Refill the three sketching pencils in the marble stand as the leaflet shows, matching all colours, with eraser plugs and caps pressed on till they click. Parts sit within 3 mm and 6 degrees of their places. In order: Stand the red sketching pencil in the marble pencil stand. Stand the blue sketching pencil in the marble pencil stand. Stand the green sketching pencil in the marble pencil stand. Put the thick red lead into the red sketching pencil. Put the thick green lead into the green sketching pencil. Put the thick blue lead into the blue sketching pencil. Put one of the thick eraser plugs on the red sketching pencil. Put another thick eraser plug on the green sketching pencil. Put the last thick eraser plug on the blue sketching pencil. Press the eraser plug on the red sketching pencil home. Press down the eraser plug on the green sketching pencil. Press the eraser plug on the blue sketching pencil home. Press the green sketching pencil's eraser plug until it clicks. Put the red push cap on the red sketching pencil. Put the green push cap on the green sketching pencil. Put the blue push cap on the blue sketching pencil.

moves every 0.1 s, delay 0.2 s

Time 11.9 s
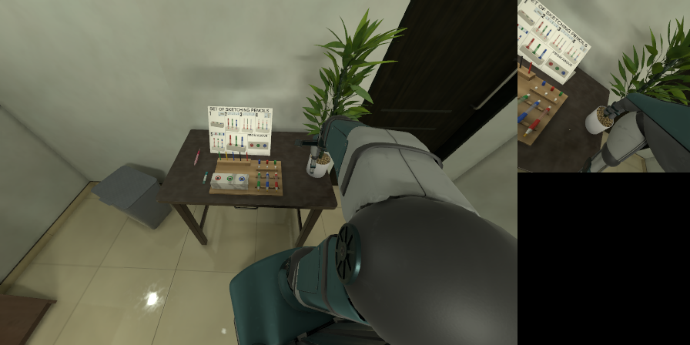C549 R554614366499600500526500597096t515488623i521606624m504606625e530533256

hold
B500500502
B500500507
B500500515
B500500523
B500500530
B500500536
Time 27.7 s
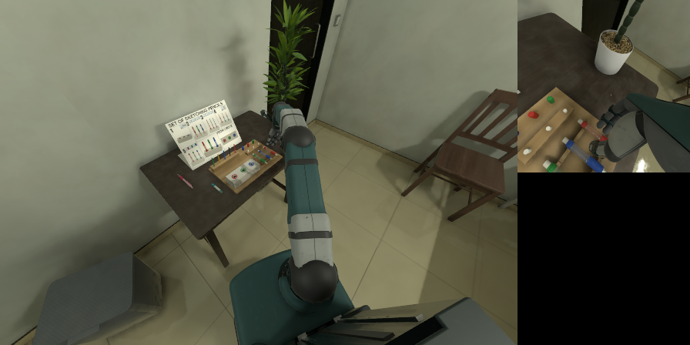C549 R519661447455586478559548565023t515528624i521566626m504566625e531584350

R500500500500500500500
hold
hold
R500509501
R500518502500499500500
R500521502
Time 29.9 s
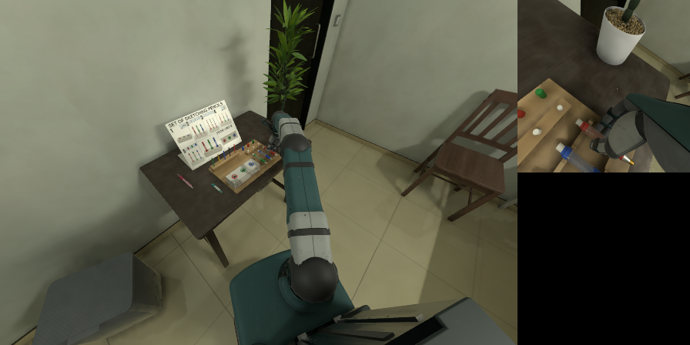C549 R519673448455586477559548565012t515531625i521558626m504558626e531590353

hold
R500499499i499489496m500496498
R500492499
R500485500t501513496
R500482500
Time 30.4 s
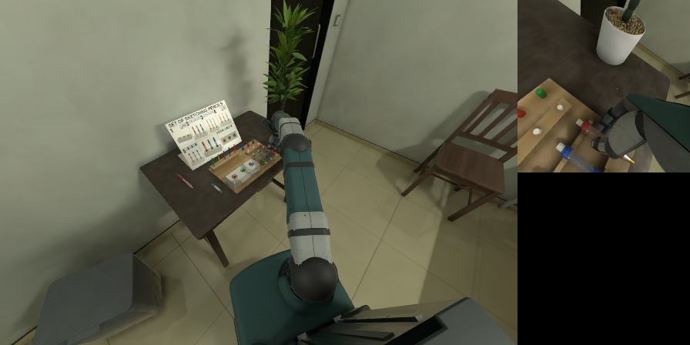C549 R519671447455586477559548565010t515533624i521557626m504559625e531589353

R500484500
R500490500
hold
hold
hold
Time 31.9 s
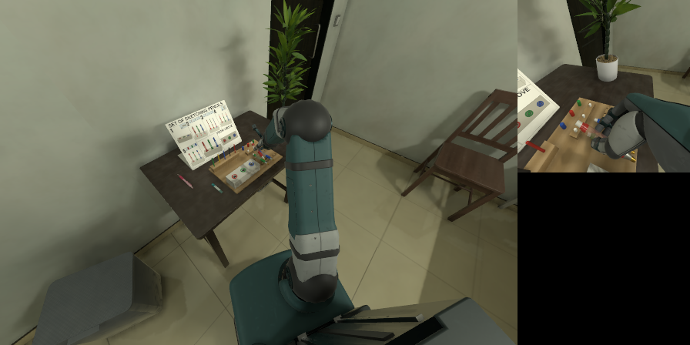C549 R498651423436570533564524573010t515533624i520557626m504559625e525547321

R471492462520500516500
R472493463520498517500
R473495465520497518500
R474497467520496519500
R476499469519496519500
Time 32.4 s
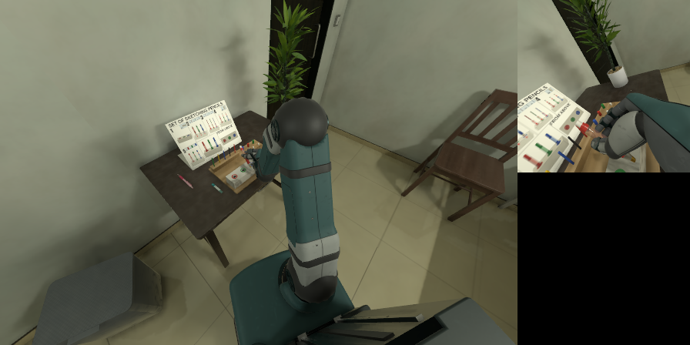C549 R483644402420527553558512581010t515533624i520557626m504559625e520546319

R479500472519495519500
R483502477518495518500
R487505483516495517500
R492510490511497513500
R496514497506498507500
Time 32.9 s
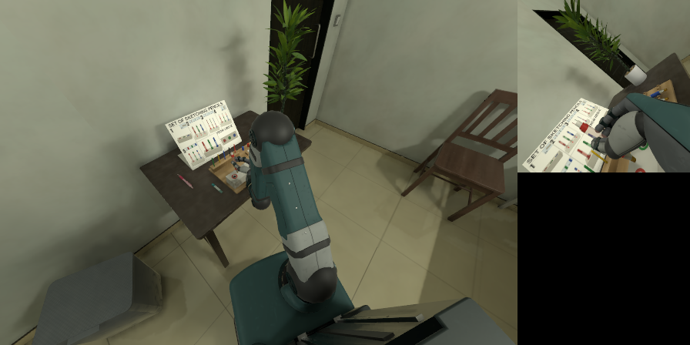C549 R475642391414488549549504587010t515533624i520557626m504558625e508562333

R498511500
R499505500501500501500
hold
hold
R501507500501500502500
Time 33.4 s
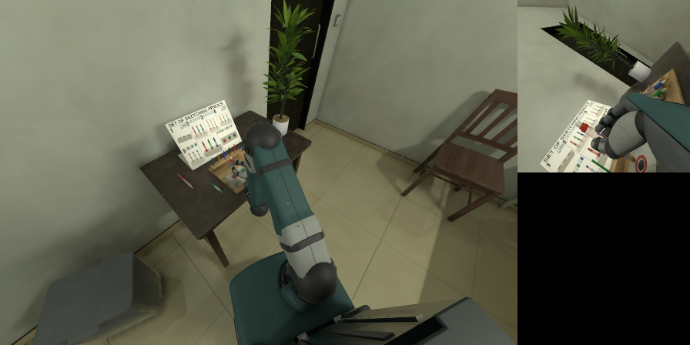C549 R474645389414479547548502588010t515533624i520557626m504558625e505570338

R501514499502499504500
R501517499
R500518499
R500517500500500500500
R500517500
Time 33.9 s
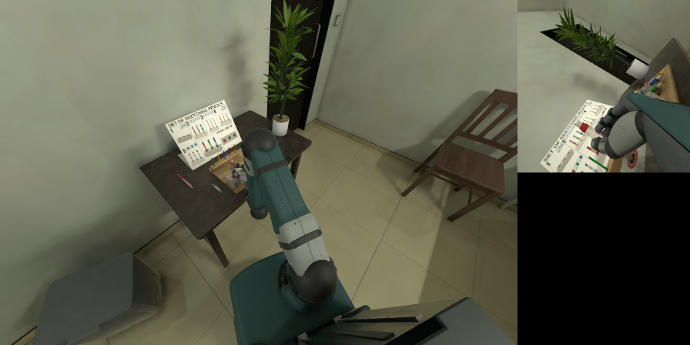C549 R474652389415475546547502588010t515533624i520557626m504558625e503578342

R501513500
R501509500
R500505500
hold
R500500500
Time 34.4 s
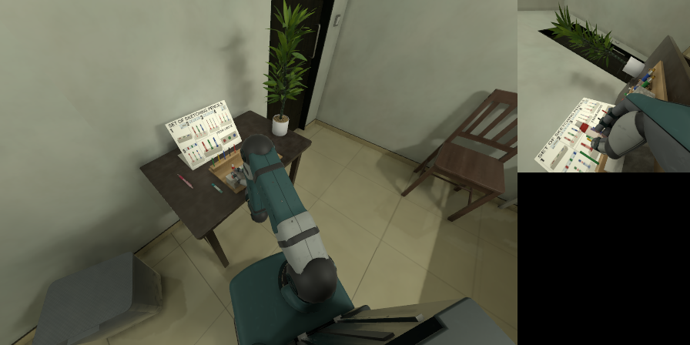C549 R474658389415475546547502588010t515533624i520557626m504558625e502585344

hold
Rt502510497i500492497m500497499
Rt501503499i500497499m500499500
Rt500499500i500501500m500501500
Rt500497500i500503500m500503500
Rt500496500i500505500m500505500
Rt500494500i500510499m500507500
Rt500497500i500507499m500505500
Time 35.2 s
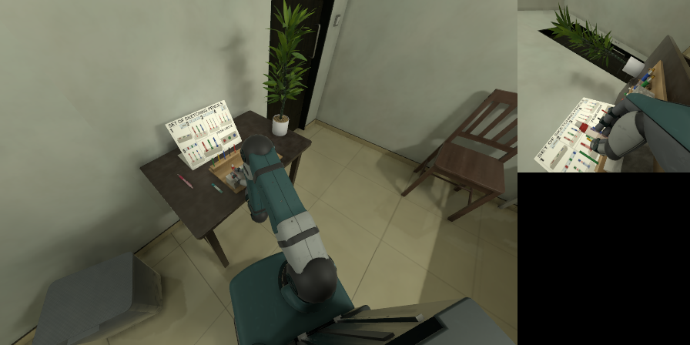C549 R474658389415475546547502588016t515530624i521560626m504561625e502585344

Ri500504500
R501500499
R509498495500501500500
R517496491499503499500i500499500
R517494492494504493500
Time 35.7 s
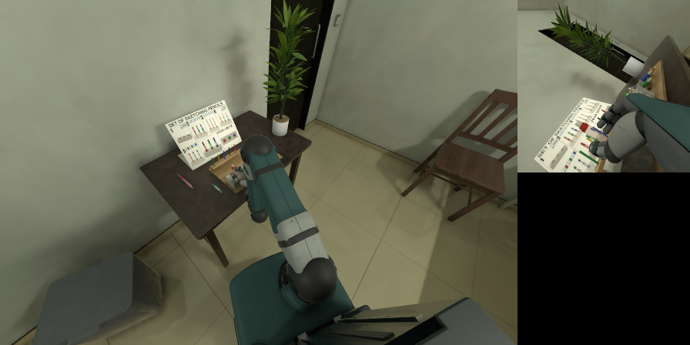C549 R475658388415475547548502588025t515527624i521567626m504566625e503584345

R513493497489504487500
R510493503484503483500
R510493509481503481500
R511493516480503480500
R512493523479502480500
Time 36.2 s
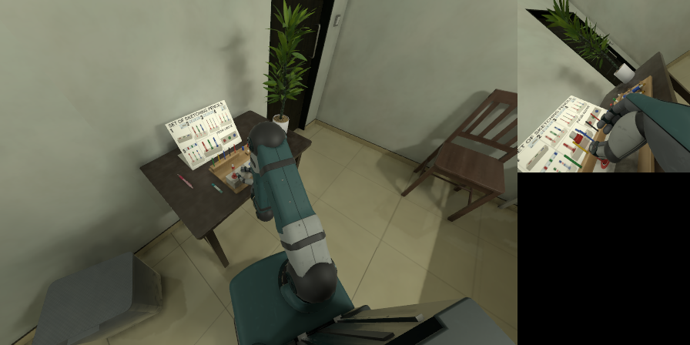C549 R482656388416506554554509583025t515527624i521566626m504566625e511565336

R513494531479502481500
R515495536478501481500
R518497540477500481500
R520498543477499482500
R523499546477498483500
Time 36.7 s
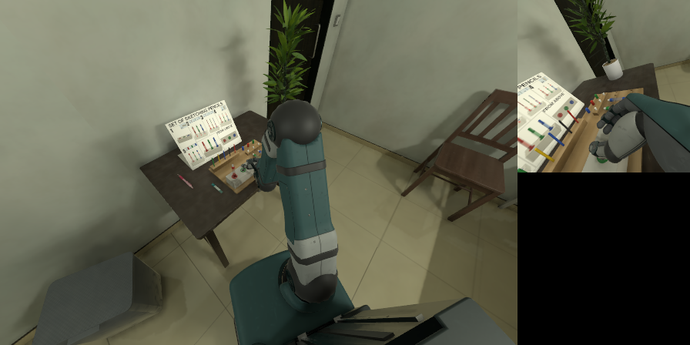C549 R489655405427552544561520577025t515527624i521566626m504566625e521546319

R526501547476497484500
R528504547475495485500
R530506547475493486500
R531508545476492488500
R530509541478492491500
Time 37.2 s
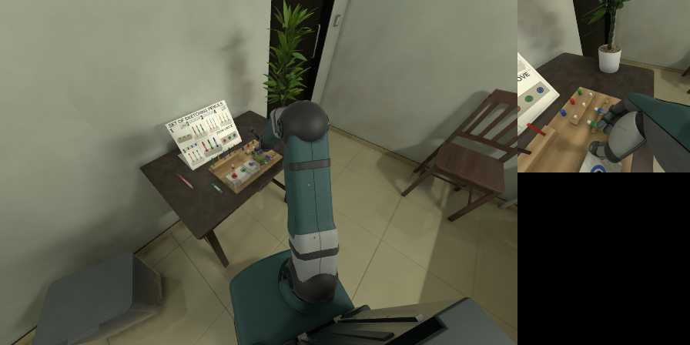C549 R504657430446584504562536570025t515527624i521566626m504566625e526554329

R521512527485494495500
R511513513493497498500
R504508504
hold
hold
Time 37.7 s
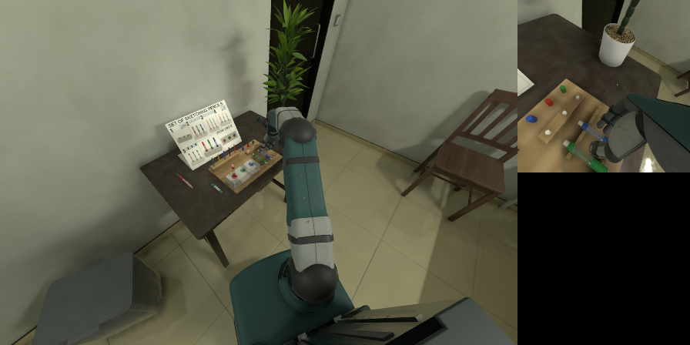C549 R511663439452586484560545566024t515527624i521566626m504566625e528571344

hold
R500508500
R500517500
R500520500
R500516500
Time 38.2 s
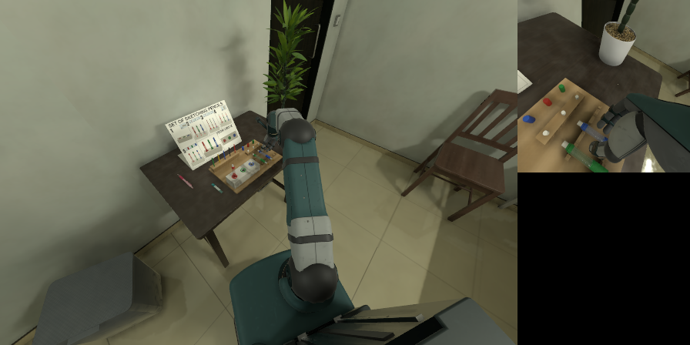C549 R511666439452586485560545566024t515527624i521566626m504566625e528572345

R500513500
R500511500
hold
hold
hold
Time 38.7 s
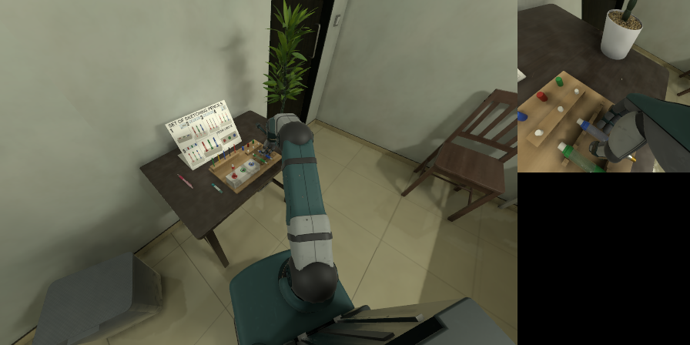C549 R511673439452586485560545566024t515527624i521566626m504566625e528575346

R500501500t500505500i500494500m500496501
hold
Rt500505500i500494500m500496500
R500500500t500504500i500494500m500495500
Rt500504500i500494500m500495500
Rt500504500i500499499m500495500
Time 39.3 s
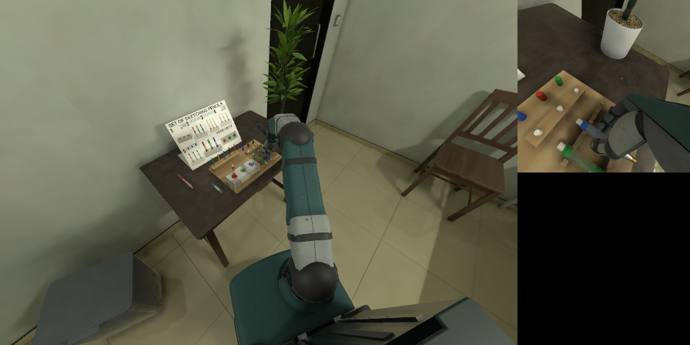C549 R511673439452586485560545566012t515532624i521560626m504560625e528575346

Rt500502499i500496498m500499499
Rt501508497i500493497m500498498
Rt501512496i500489497m501497498
Rt501514496m501496498
R500496500i499490497
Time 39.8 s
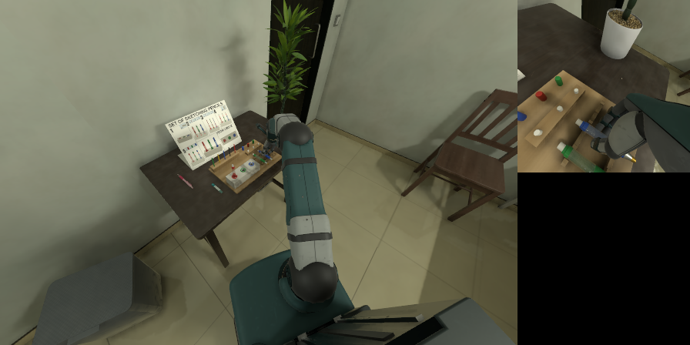C549 R511673439452586485560545566010t515533624i522558626m504559625e528575346

R500488500
R500483500t502513496
R500482500
R500487500
R500493500
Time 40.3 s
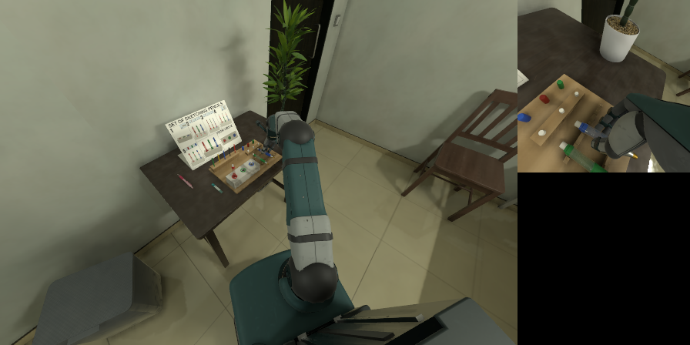C549 R511666439452586485560545566010t515533624i521557626m505559625e528573345

R500498500
hold
hold
R495492493505502502500
R490485485511505504500
R484479475517508506500
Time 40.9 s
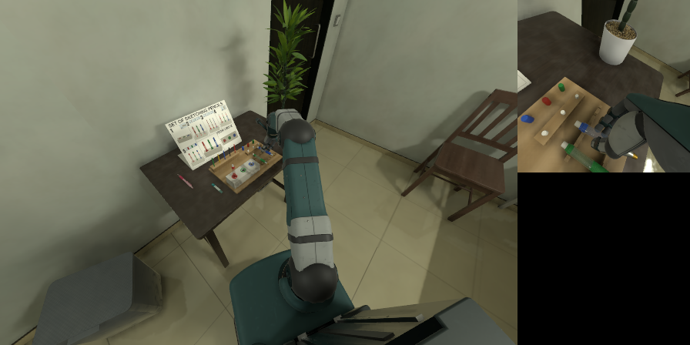C549 R511665439452586485560545566010t515533624i521557626m505559625e528569343

R481479470520510509500
R481480468521509511500
R483483470522508512500
R485486474521507513500
R486488477521507514500t503513496
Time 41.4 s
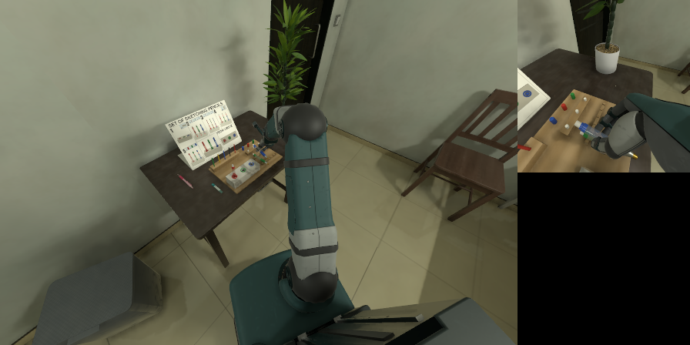C549 R501654425439575526565529570010t515533624i521557626m505559625e526549324

R488490480521506515500
R490492483521505515500
R492494485521504515500
R493495487521503516500
R494496489521503517500
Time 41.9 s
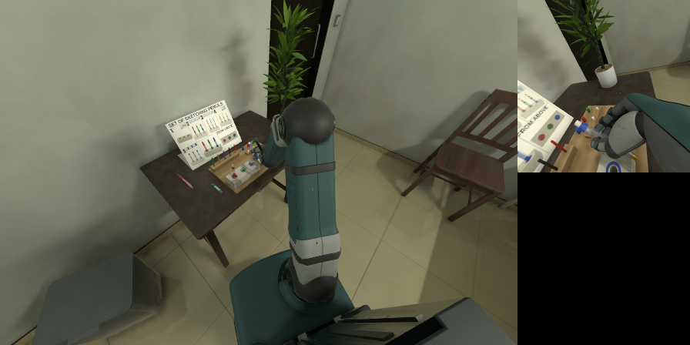C549 R496647416428541556566519572010t515533624i521558626m505558625e524547321

R495497491521502517500
R497498493521501517500
R498499495521500517500
R499501497520500516500
R500504499518499515500
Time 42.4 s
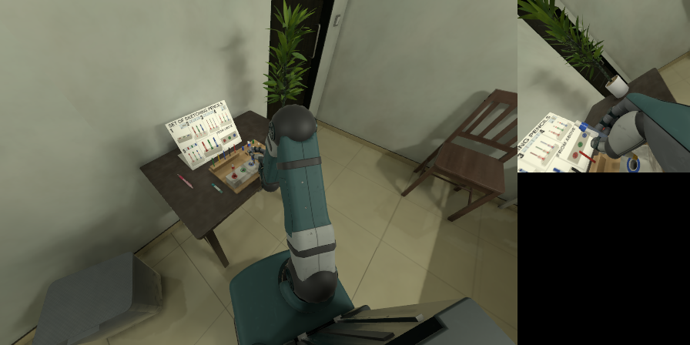C549 R494643412424500565564512576010t515533624i521558626m505558625e520560334

R501509500513499510500
R501513500507499505500
R500509500
R500504501
hold
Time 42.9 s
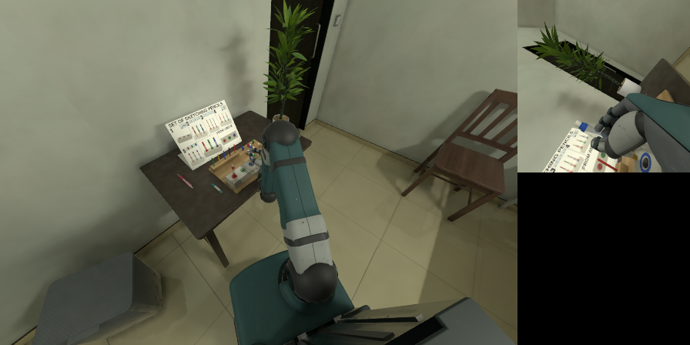C549 R494645410426472561562505578010t515533624i521558626m505558625e517574344

R501500501500500500500
R500500500
hold
R500504500
R500509500
R500514500
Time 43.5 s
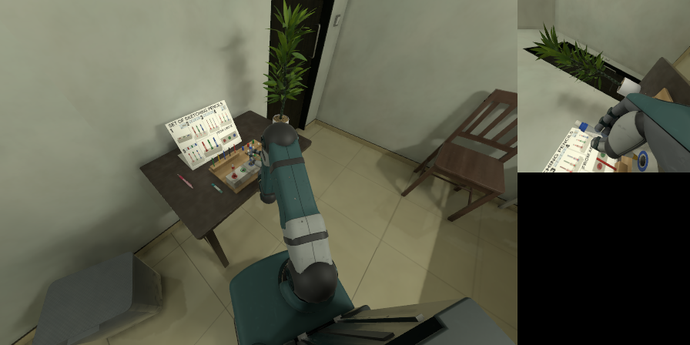C549 R494646411426472561562505578010t515533624i521558626m505558625e517575345

R500517500
R500518500
R500518500
R500515500
R501512500
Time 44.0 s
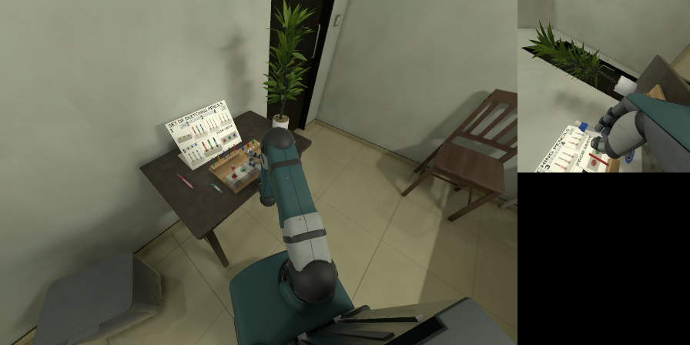C549 R494654411426472561562505578010t515533624i521558626m505558625e516583348

R501507500
hold
hold
Rt502510497i499493497m500498499
Rt501503499i500498499m500499500
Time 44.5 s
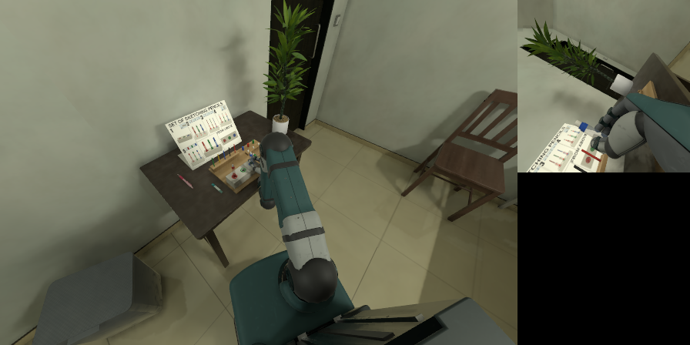C549 R494658411426472561562505578011t515533624i521558626m505559625e516586350

Rt500499500i500501500m500501500
Rt500497500i500503500m500503500
Rt500495500i500505500m500505500
Rt500494500i500509500m500507500
Rt500497500i500506500m500505500
hold
R501500499
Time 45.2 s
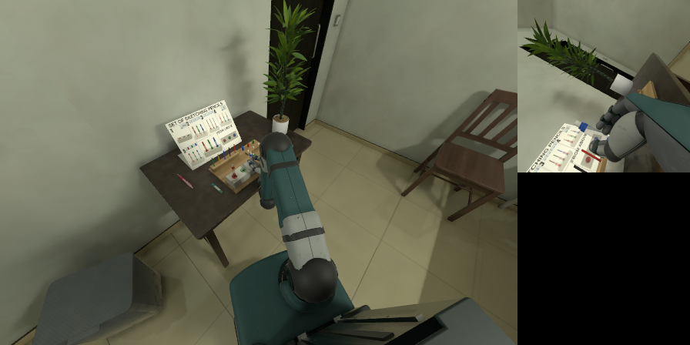C549 R494658411426472561562505578024t515527624i521566626m505566625e516586350

R507498494501501500500
R513496489500502499500
R515496489494503495500
R512496493488503491500
R510495497484503488500
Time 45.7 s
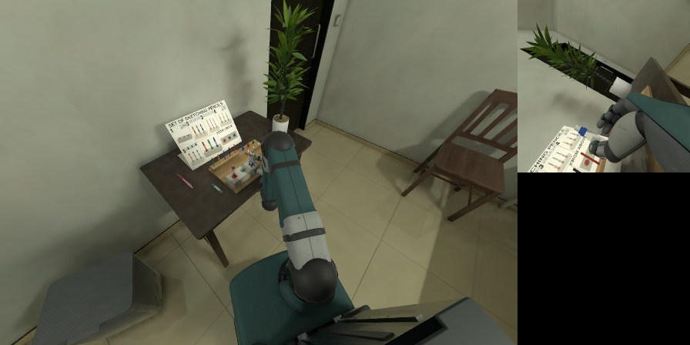C549 R499657407427476564564506576024t515527624i521567626m505566625e518583349

R509496500481502485500
R509496504479501484500
R508496507478500484500
R507496510478499485500
R506496512478498485500
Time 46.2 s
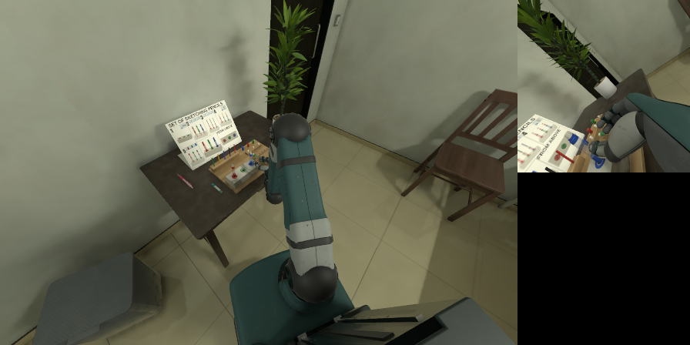C549 R503657409428518567569514571024t515527624i521567626m505566625e524560335

R506496514478497485500
R505496516477496486500
R503497518477494486500
R502497520477493487500
R501497522477492488500
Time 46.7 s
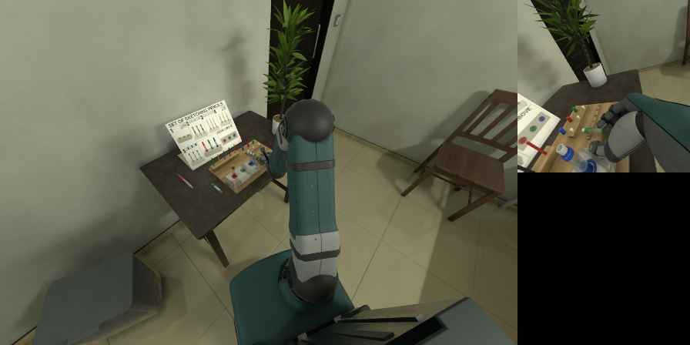C549 R505657417435562544569524568024t515527624i521567626m505566625e527548322

R500498523477491488500
R498499524478490489500
R497501525478489490500
R496505523479489491500
R495509519481489493500
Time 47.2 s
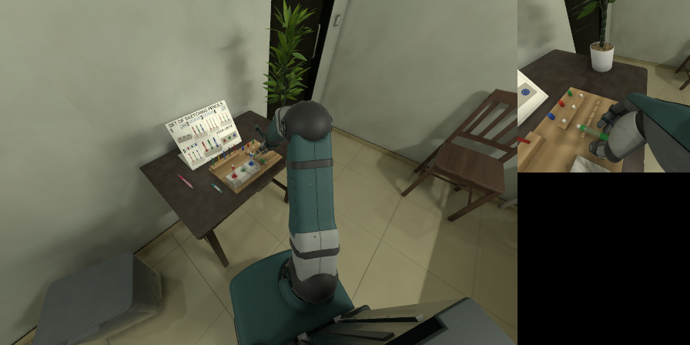C549 R505657428445584503563539567024t515527624i521567626m505566625e527553329

R496513511487493496500
R498515504494496498500
R500510500
hold
hold
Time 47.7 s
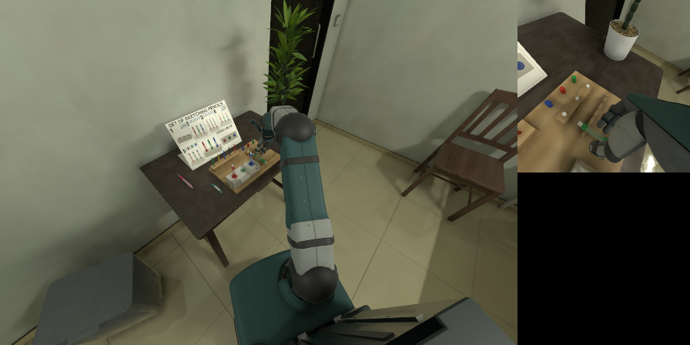C549 R504663431451586484559546566024t515527624i521567626m505566625e525565339

R500500500
R500502500
R500509500
R500516500
R500518500
R500516500
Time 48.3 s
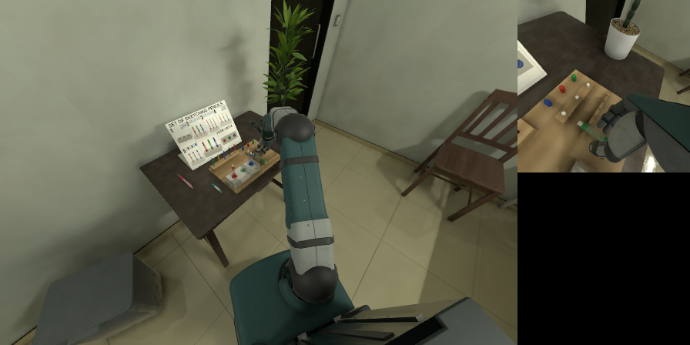C549 R504665431451586485559546566024t515527624i521567626m505566625e525566340

R501513500
R501510500
R500506500
R500502500
hold
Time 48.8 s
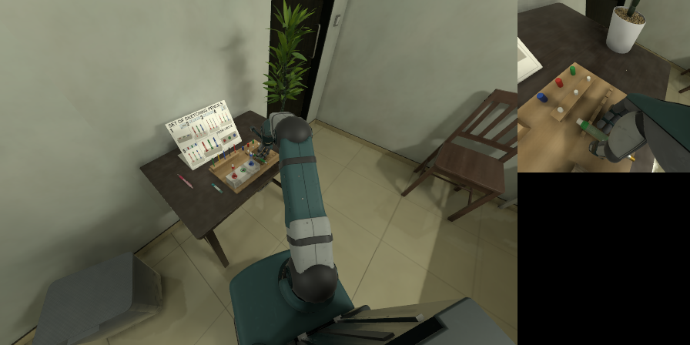C549 R504673431451586485559546566024t515527624i521567626m505566625e525569342

Rm499500501
Rt500505500i500494500m499496501
hold
Rt500505500i500493500m500495500
Rt500504500i500493499m500494499
Rt500504500i500493499m500494499
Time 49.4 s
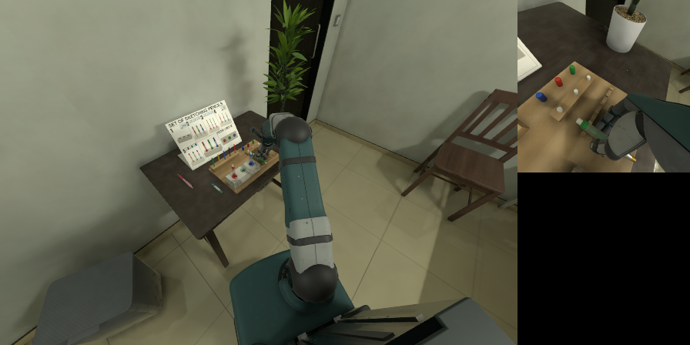C549 R504673431451586485559546566014t515532624i521560626m504561626e525569342

Rt500499500i500499500m500495500
Rt500504499i500497499m501500500
Rt501509497i499494498m501499499
Rt501514496i499491497m500497498
Rm500496498
